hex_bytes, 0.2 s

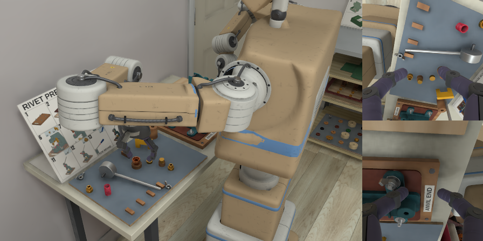R 138 800 1186, -14 97 -19, 80 -1 -60, 44, tips 0 -30 146, 0 30 146. L -126 687 830, 5 98 17, -96 0 29, 46, tips 0 32 146, 0 -31 146. Base. Camera 853, 0 56 83, 100 0 0

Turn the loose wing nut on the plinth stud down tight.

79C752810800800800A6B8008008008008008008007FC804800800800A18800800800800800800800800800
